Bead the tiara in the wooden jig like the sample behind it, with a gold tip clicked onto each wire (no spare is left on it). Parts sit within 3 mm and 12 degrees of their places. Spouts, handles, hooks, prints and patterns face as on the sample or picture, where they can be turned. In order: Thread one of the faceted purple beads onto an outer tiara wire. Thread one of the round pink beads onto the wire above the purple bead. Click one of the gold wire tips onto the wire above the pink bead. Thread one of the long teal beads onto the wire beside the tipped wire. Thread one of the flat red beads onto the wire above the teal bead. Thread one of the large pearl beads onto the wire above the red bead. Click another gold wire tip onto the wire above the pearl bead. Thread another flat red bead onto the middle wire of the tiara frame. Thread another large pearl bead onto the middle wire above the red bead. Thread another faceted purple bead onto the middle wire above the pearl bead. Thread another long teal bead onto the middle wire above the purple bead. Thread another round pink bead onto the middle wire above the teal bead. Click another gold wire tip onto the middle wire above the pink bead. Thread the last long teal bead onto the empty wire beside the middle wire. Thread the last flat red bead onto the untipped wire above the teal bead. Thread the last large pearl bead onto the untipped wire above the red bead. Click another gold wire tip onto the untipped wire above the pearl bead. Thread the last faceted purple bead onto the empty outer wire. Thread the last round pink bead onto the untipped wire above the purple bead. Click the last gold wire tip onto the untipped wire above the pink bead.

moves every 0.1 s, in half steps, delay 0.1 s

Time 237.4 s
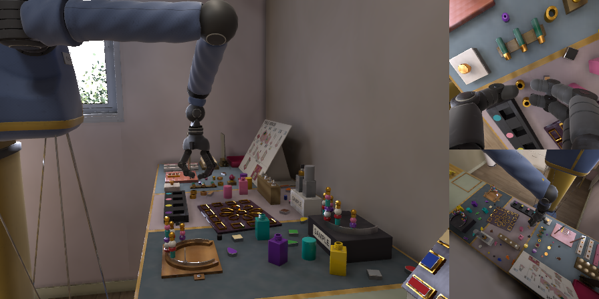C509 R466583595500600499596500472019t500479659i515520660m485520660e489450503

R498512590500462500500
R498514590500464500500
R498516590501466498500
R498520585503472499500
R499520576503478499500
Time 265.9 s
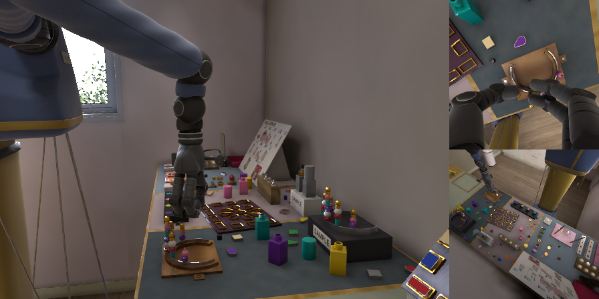C509 R475574460501600499471500404016t500480658i515519660m485519660e416447383

R500506614502502501500e591498554
R502506615503502499500e591498559
R503506613501504498500e591496566
R503506613
R503506613502502501500
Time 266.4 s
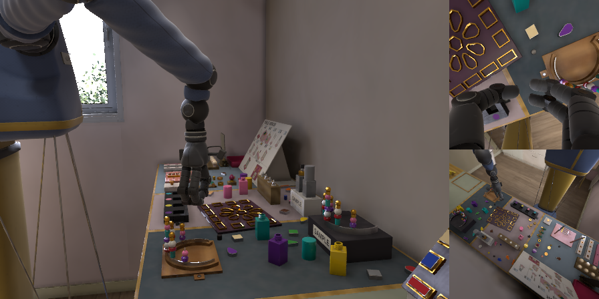C509 R475576490501600499468499405016t500480658i515519660m485519660e443446402

R503504613502502501500
R503504613e581506583
R502506615501502498500e578506588
R502506615501504498500e571510591
R500506614e566512593
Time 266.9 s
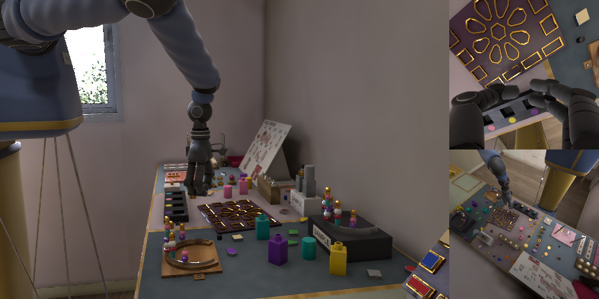C509 R476578520501600499466500406016t500480658i515519660m485519660e465448428

R501506612502502501500e559512596
R503506613
R503504613501502498500
R503506613501504498500
R503506613e540512605
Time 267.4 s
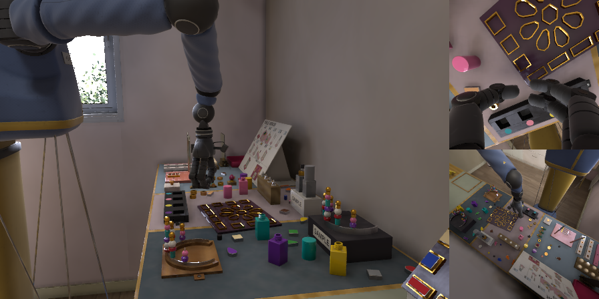C509 R477581551500600500464500407016t500480658i515519660m485519660e480452457

R501506612500502500500
R501504612501502498500
R503504613501502498500
R503506613501502498500
R501508612501504498500
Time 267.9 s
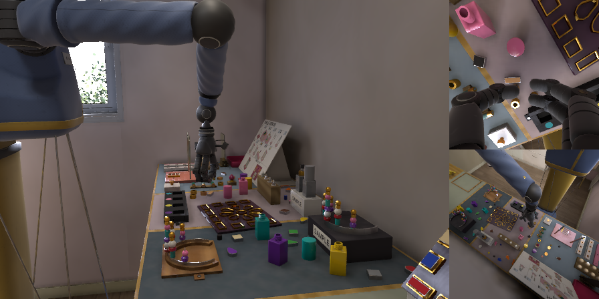C509 R478583582500600499462499408016t500480658i515519660m485519660e488455488

R501506612e510514601
R503504613e506510608
R503506613501502498500e500516605
R501506612e496516600
R500506609501504498500
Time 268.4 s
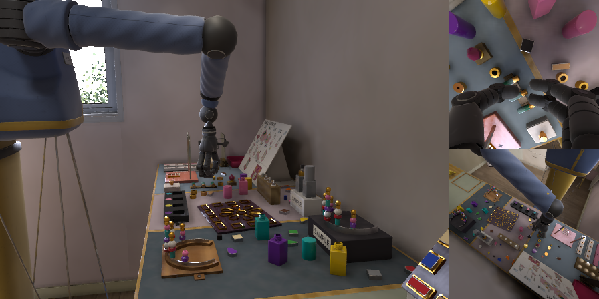C509 R479586612500600499459499409016t500480658i515519660m485519660e489459517

R501508608
R501508603501502498500
R501510596
R501514584503502499500
R499518560
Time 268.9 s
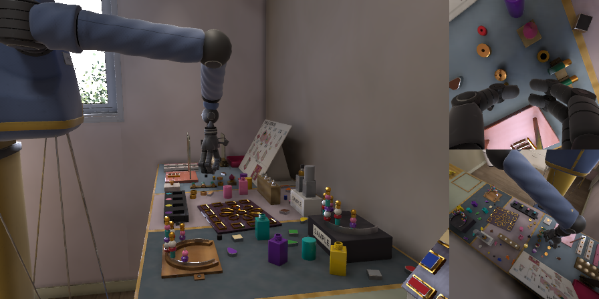C509 R479589640500600499457499409016t500480658i515519660m485519660e484463543

R499516537
R500508516
hold
hold
hold
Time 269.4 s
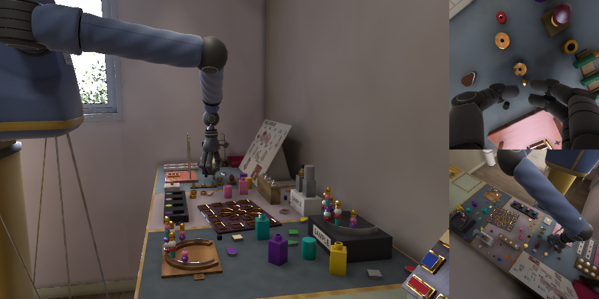C509 R479592646500600500457500410016t500480658i515519660m485519660e482466547

hold
R497500501
R498500499
hold
hold
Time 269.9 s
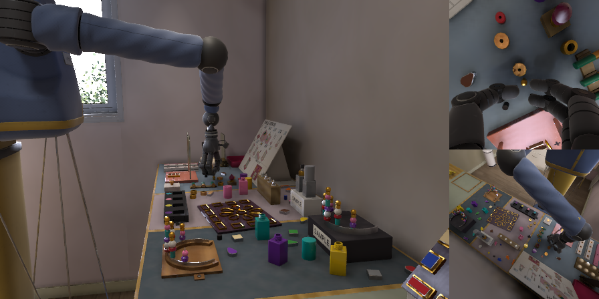C509 R479592646500600500457500410016t500480658i515519660m485519660e482466547

hold
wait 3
R496504502
R496512502
R496520502
R497520501
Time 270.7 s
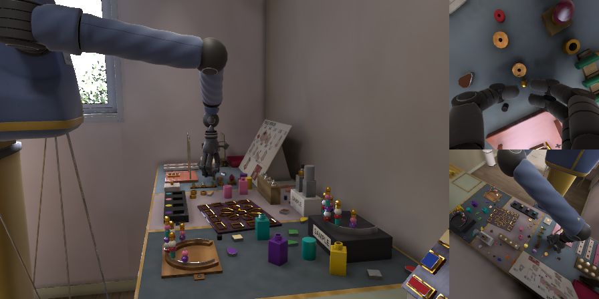C509 R479595646500600500457500410016t500480658i515519660m485519660e482467547

R497516501
R497510501
R497504501
hold
Rt500505500i500496500m500496500
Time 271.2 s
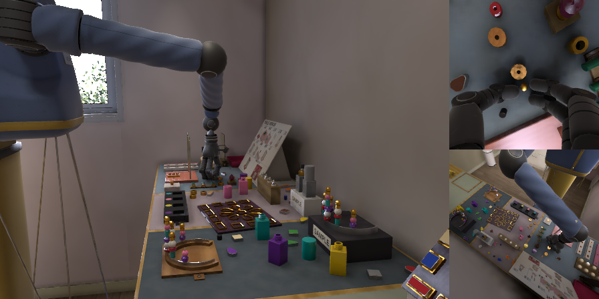C509 R479598646500600500457500410016t500480658i515519660m485519660e482469548

Ri500495500m500495500
Rt500505500i500495500m500495500
Rt500504500i500495500m500495500
Rt500498500i500500499m500495500
Rm500495500
